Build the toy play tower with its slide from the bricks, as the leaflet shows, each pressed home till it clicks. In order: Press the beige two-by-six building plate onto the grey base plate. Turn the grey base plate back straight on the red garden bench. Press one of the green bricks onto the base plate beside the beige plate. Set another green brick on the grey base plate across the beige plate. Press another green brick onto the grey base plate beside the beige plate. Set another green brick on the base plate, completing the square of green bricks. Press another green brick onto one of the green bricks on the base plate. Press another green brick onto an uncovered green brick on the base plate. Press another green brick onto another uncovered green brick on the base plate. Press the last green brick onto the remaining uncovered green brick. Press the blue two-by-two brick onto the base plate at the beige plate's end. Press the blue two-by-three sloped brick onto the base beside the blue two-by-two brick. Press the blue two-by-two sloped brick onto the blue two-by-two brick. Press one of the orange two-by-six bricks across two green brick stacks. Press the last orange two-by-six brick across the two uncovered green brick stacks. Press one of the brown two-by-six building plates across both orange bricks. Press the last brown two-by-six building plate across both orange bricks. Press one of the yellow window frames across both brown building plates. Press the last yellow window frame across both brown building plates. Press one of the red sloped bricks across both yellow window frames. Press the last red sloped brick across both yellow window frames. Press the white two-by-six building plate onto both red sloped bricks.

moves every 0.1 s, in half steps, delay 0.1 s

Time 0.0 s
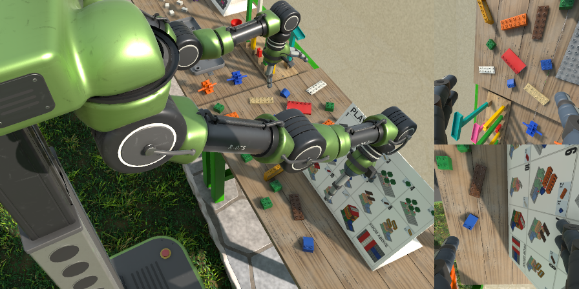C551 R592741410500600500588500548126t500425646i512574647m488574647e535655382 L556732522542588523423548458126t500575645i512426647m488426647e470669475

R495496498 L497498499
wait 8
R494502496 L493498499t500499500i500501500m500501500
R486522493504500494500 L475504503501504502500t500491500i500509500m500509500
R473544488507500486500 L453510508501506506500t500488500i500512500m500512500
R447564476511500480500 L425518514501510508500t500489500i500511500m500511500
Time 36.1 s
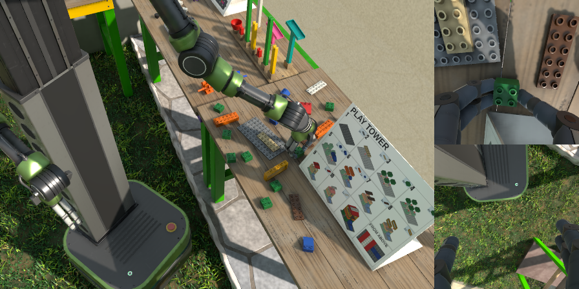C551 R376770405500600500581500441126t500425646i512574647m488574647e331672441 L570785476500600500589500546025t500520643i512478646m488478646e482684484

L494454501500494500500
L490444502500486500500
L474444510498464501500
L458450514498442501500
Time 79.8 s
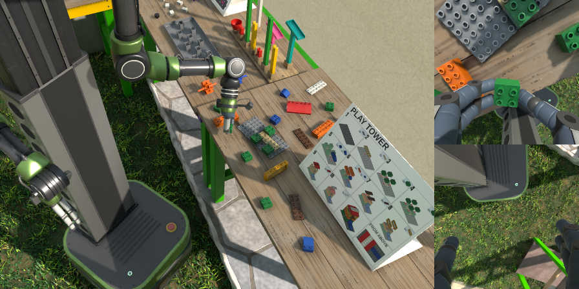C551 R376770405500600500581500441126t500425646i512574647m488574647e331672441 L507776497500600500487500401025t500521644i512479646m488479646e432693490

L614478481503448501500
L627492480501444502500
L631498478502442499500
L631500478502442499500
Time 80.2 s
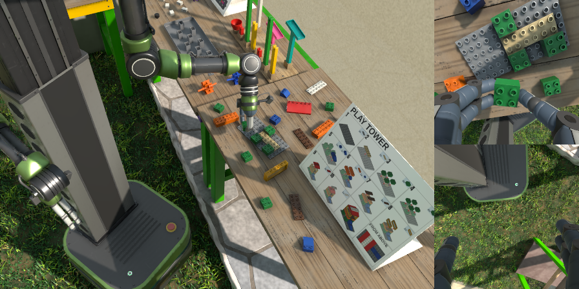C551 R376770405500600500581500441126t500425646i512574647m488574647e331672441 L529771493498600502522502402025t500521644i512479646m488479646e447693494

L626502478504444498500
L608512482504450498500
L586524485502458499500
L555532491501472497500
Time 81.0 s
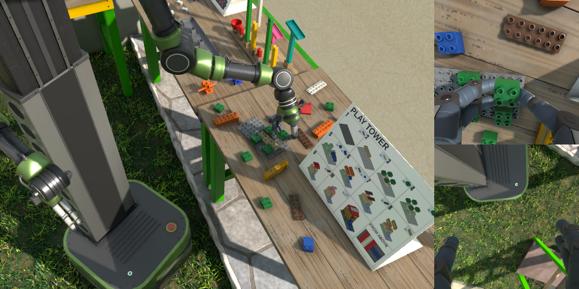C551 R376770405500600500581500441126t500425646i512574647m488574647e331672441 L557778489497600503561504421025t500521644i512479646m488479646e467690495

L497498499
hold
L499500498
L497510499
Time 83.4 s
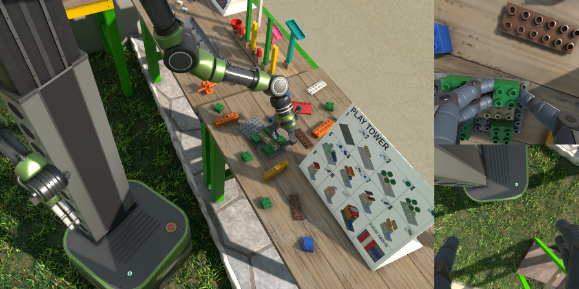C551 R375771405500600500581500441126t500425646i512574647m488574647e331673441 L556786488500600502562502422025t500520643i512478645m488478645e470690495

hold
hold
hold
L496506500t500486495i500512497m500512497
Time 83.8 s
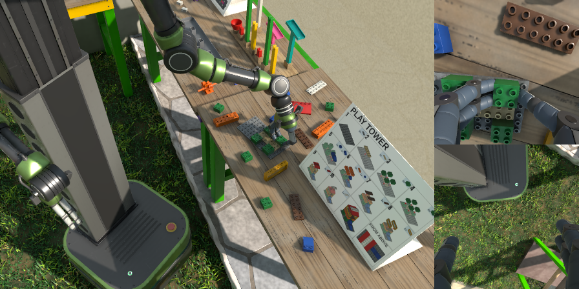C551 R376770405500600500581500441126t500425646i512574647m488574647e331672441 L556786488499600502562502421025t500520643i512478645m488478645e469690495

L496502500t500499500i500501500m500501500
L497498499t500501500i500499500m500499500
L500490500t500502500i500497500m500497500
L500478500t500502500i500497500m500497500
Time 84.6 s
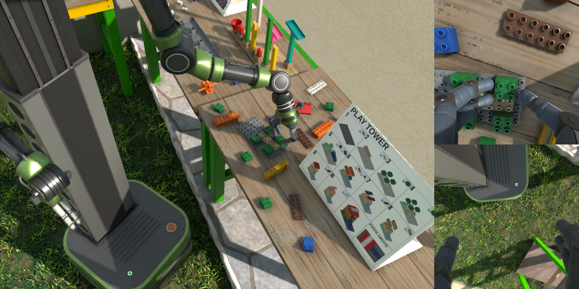C551 R376770405500600500581500441126t500425646i512574647m488574647e331672441 L556779488499600502562502422033t500524643i512474646m488474646e466691495

Lt500504502
L500496500t500503502
hold
Lt500501500m500499500
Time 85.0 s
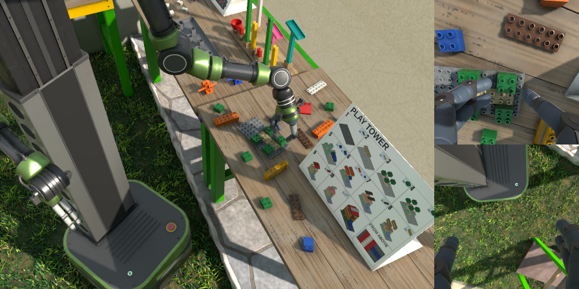C551 R376770405500600500581500441126t500425646i512574647m488574647e331672441 L556777488499600502562502422040t500529646i512472647m488472646e465691495

L498496496t500504500i500496500m500496500
L494484483500504500500t500513500i500487500m500488500
L488474464499506498500t500520500i500480500m500480500
L479474435499510498500t500518500i500481500m500481500
L473482407500512500500
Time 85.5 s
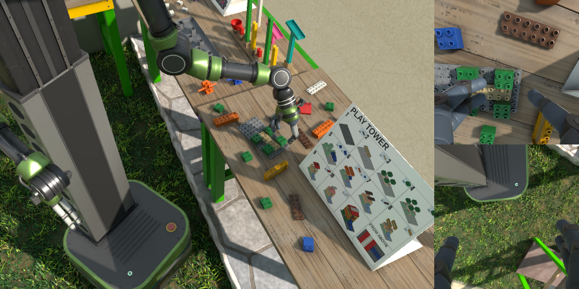C551 R376770405500600500581500441126t500425646i512574647m488574647e331672441 L555774484499600502560502420070t500544646i512457647m488458647e462692494

L469490382498514501500t500505500
L464496367498516501500
L462498362497518499500
L461500360497518499500
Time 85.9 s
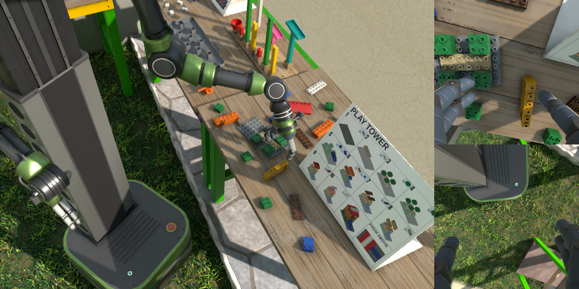C551 R376770405500600500581500441126t500425646i512574647m488574647e331672441 L549772463499600502553502415085t500552646i512449647m488449647e458692490

L459500361497518499500
L460500362497518499500
L464500376497516499500
L470500395498512501500
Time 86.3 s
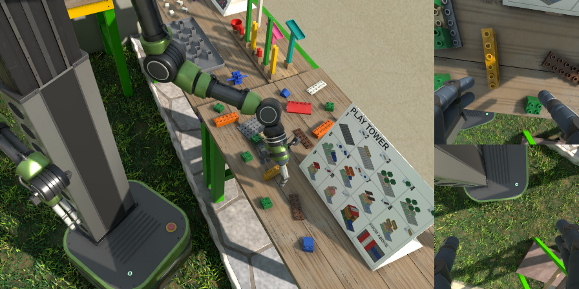C551 R376770405500600500581500441126t500425646i512574647m488574647e331672441 L542772438500600501542501409086t500552646i512449647m488449647e459692486

L478502422498508501500
L484504446498506501500
L491504471
L497500488497502499500
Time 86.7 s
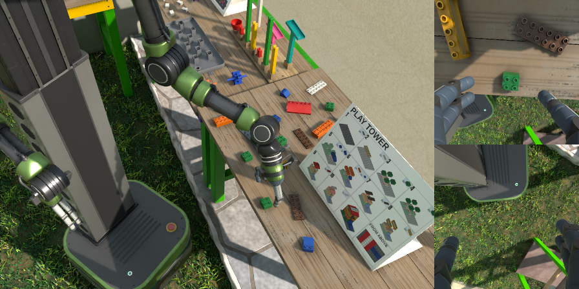C551 R376770405500600500581500441126t500425646i512574647m488574647e331672441 L538773424500600501538501407086t500552646i512449647m488449647e461691482

hold
hold
hold
hold
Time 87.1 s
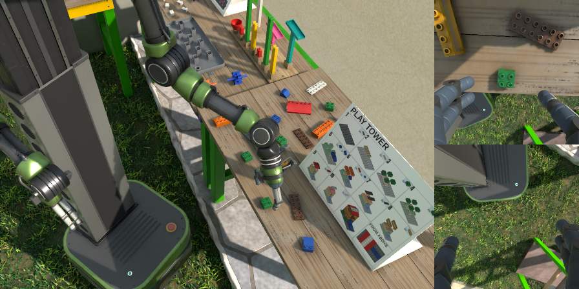C551 R376770405500600500581500441126t500425646i512574647m488574647e331672441 L538773423501600500537500407086t500552646i512449647m488449647e461691482

hold
L498530501t500492500i500508500m500509500
L498558501t500489500i500512500m500512500
L499570503t500489500i500512500m500512500
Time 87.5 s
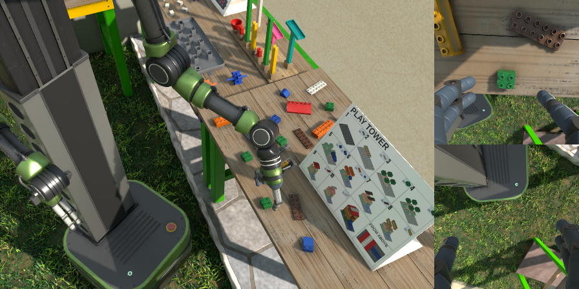C551 R376770405500600500581500441126t500425646i512574647m488574647e331672441 L538778423500600500537500407073t500546646i512455647m488456647e462691482

L499560503t500489500i500512500m500512500
L499540503t500488500i500512500m500512500
L498522501500502500500t500488500i500512500m500512500
L500508500t500488500i500512500m500512500
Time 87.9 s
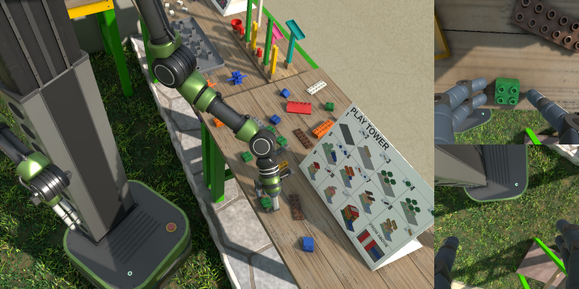C551 R376770405500600500581500441126t500425646i512574647m488574647e331672441 L538786424500600500537500407046t500532646i512469647m488469647e466689479

Lt500487500i500513500m500512500
L498500501t500495498i500504499m500503499
Lt500485495i500512497m500511497
Lt500476489i500519493m500519493
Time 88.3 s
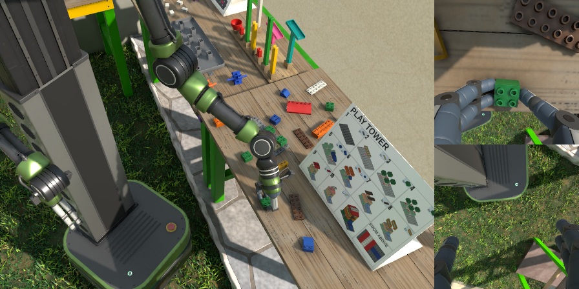C551 R376770405500600500581500441126t500425646i512574647m488574647e331672441 L538787424500600500536500407028t500522645i512477647m488477646e467689479

Lt500471486i500524491m500524491
Li500524490
Li500525490m500524491
Lm500525490
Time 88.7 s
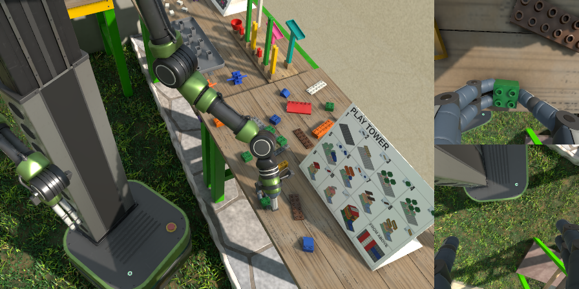C551 R376770405500600500581500441126t500425646i512574647m488574647e331672441 L538787424500600500536500407025t500520644i512478646m488478646e467689479

hold
L500494500
L500488500
L498478501
L496468502
L497456503
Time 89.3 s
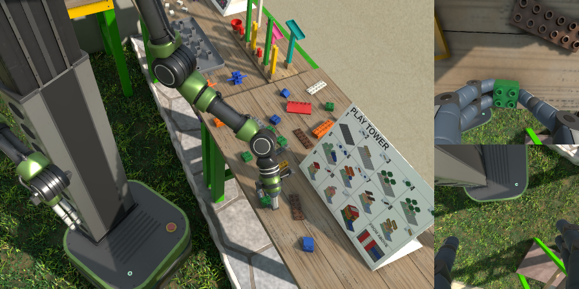C551 R376770405500600500581500441126t500425646i512574647m488574647e331672441 L538784424500600500536500407025t500520644i512478646m488478646e465690480

L498446510500498500500
L496442535501494502500
L496444563501490502500
L491462596501488502500
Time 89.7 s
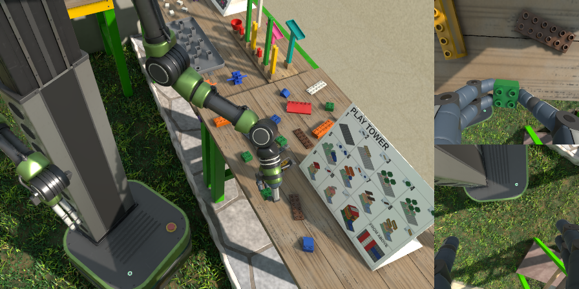C551 R376770405500600500581500441126t500425646i512574647m488574647e331672441 L537774429500600500539500408025t500520644i512478646m488478646e459692485

L490480619503486501500
L488494633503484501500
L488498635503484501500
L488500635503484501500
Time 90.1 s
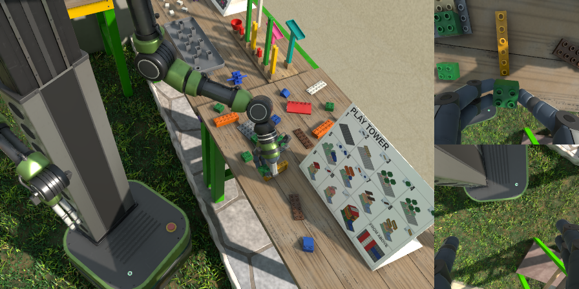C551 R376770405500600500581500441126t500425646i512574647m488574647e331672441 L536771452499600501548501412025t500520644i512478646m488478646e448693492

L488500635503484501500
L488500635505482502500
L489502632505484502500
L491508616504486500500
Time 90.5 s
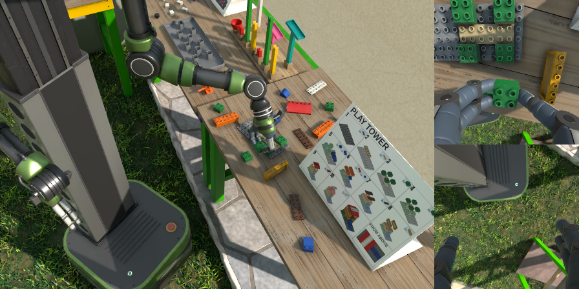C551 R376770405500600500581500441126t500425646i512574647m488574647e331672441 L534771476498600502557503418025t500520644i512478646m488478646e442693493

L493516595503488501500
L495524566503492501500t500474488i500525489
L496526539503494501500
L499518518
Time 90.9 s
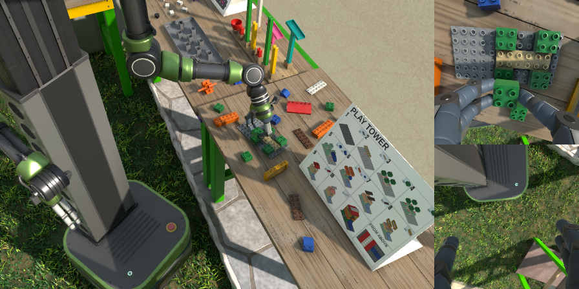C551 R376770405500600500581500441126t500425646i512574647m488574647e331672441 L533775490497600503561504421025t500520644i512478646m488478646e442693493

hold
hold
hold
L500508500502498499500
L502518499
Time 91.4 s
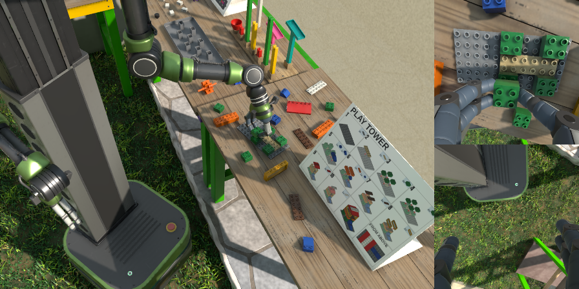C551 R376770405500600500581500441126t500425646i512574647m488574647e331672441 L533776491497600503562504422025t500520644i512478646m488478646e442693493

L502520499
L500514500
L500510500
L498508501
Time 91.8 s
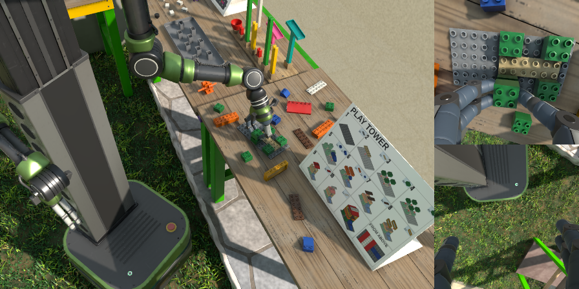C551 R376770405500600500581500441126t500425646i512574647m488574647e331672441 L534779491497600504563505422025t500520644i512478646m488478646e444693493

L499506498
L499506498
L497510499
L496516500
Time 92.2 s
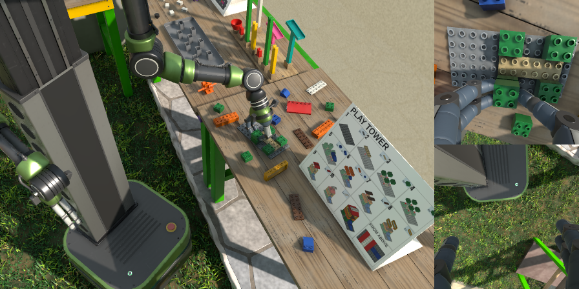C551 R376770405500600500581500441126t500425646i512574647m488574647e331672441 L534780491498600504563505422025t500520644i512478646m488478646e444693493

L496522500
L494526501
L491526500t500472486i500524491m500524491
L491532500
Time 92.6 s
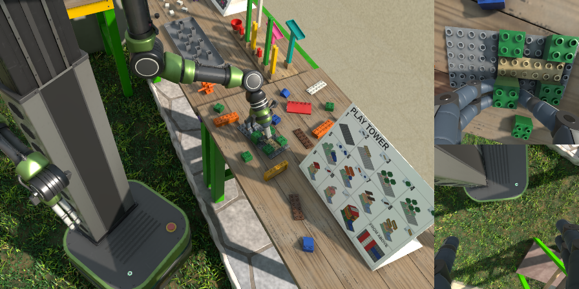C551 R375770405500600500581500441126t500425646i512574647m488574647e331672441 L534781491498600504563504422025t500520644i512478645m488478645e444693493

hold
L491528500
L494516501
L496506500
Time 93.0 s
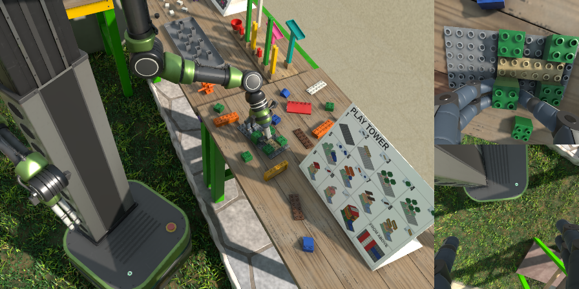C551 R375771405500600500581500441126t500425646i512574647m488574647e331672441 L534782491499600504563504422025t500520643i512478645m488478646e445693493

L496504500
hold
hold
hold
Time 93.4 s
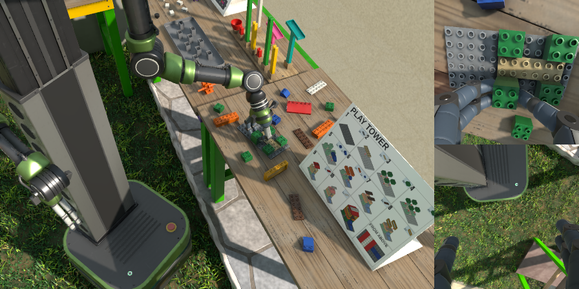C551 R376770405500600500581500441126t500425646i512574647m488574647e331672441 L534782491498600504563505422025t500520643i512478646m488478646e444693493

L496502500t500486495i500513496m500513496
L496500500t500499500i500501500m500501500
L498496501t500501500i500499500m500499500
L502492499500500500500t500502500i500497500m500497500
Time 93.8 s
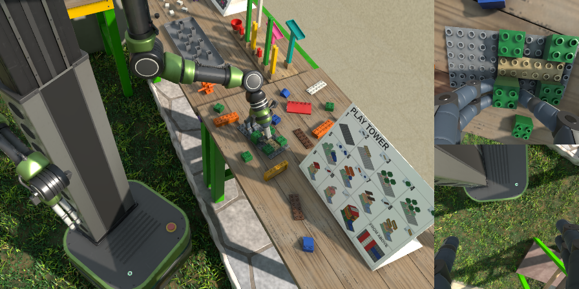C551 R376770405500600500581500441126t500425646i512574647m488574647e331672441 L533781491498600504563505422028t500522643i512477646m488476646e444693493

L502478499t500503500i500497500m500497500
L499466498i500497500m500497500
L499458498
L500458500t500503501i500498500m500498500
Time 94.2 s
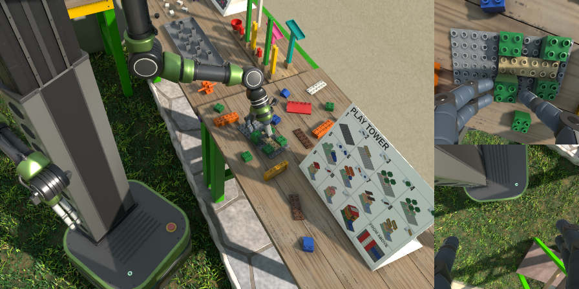C551 R376770405500600500581500441126t500425646i512574647m488574647e331672441 L534776490498600504563505422035t500525643i512473646m488473646e442693493

L500470500t500504501
Lt500504501
Lt500503501i500499500m500499500
hold
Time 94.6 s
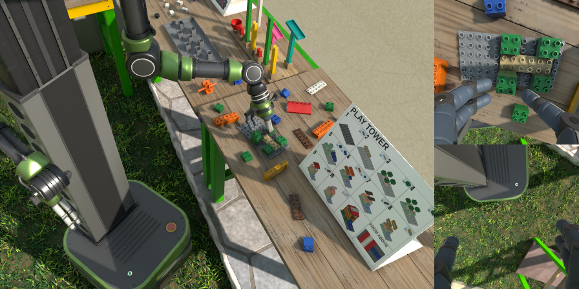C551 R376770405500600500581500441126t500425646i512574647m488574647e331672441 L534773490498600504563505422041t500529645i512472646m488472646e441693493

hold
L492492486499504498500t500509500i500491500m500491500
L484486470497508499500t500517500i500483500m500483500
L472488447497512499500t500521500i500479500m500479500
L462492431495514498500
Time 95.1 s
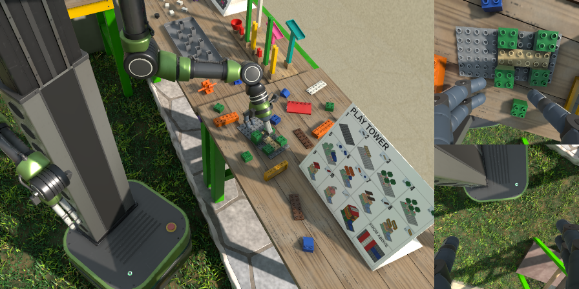C551 R376770405500600500581500441126t500425646i512574647m488574647e331672441 L531771486498600503560503420070t500544645i512457647m488457647e438693493

L460500426495516498500t500508500
L462506431495516498500
L472512449497512499500
L481514467497508499500
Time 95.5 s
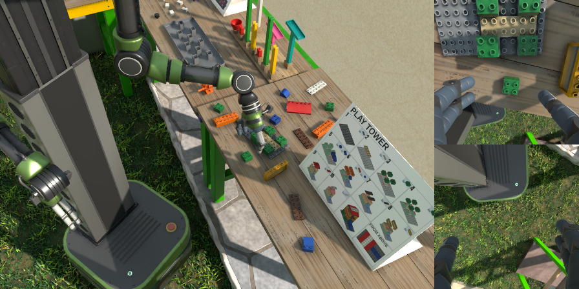C551 R376770405500600500581500441126t500425646i512574647m488574647e331672441 L525772474500600501552501414085t500552645i512450646m488450646e433693494

L490512483
hold
hold
hold
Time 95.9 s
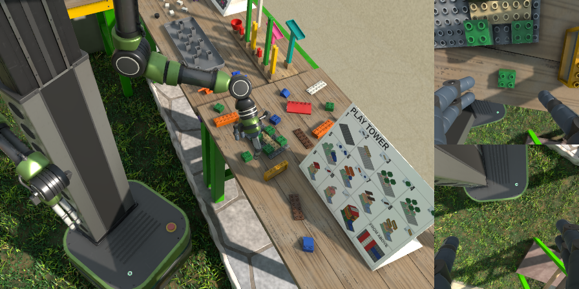C551 R376770405500600500581500441126t500425646i512574647m488574647e331672441 L523773471500600500550500414085t500552645i512449646m488449646e432693494

L500530500t500496500i500505500m500505500
L500558500t500488500i500513500m500512500
L500570500t500488500m500512500
L502560499t500488500i500512500m500512500
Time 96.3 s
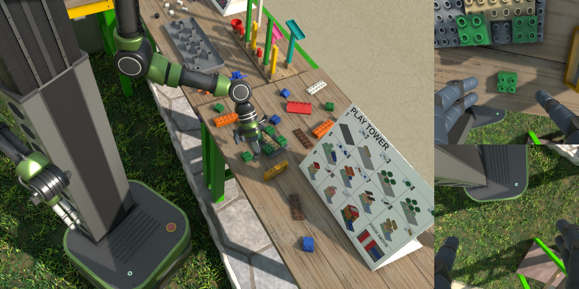C551 R376770405500600500581500441126t500425646i512574647m488574647e331672441 L523781471500600500550500414067t500543645i512459646m488458646e435693494

L500540500t500488500i500512500m500512500
L500522500t500488500i500512500m500512500
Lt500488500i500512500m500512500
L498504501t500488500i500512500m500512500
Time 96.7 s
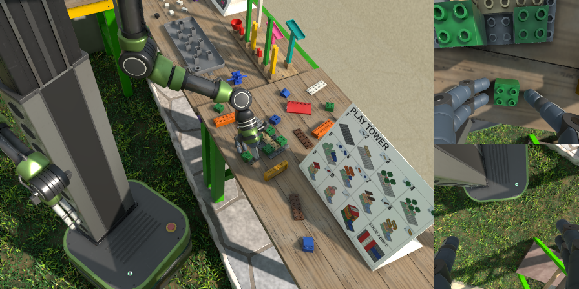C551 R376770405500600500581500441126t500425646i512574647m488574647e331672441 L523787471500600500550500414040t500529646i512472646m488472647e438693494

Lt500497500i500502500m500502500
Lt500487496i500510498m500510498
Lt500477490i500518494m500518494
Lt500470485i500524490m500524490
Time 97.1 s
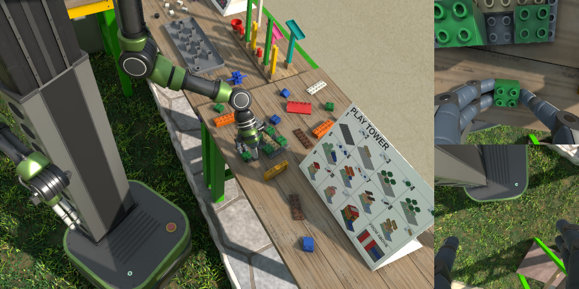C551 R376770405500600500581500441126t500425646i512574647m488574647e331672441 L523787472500600500550500414026t500521644i512478646m488478646e438693494

Lt500473486
Lt500473487i500525490m500525490
hold
L500498500
L500494500
L500488500
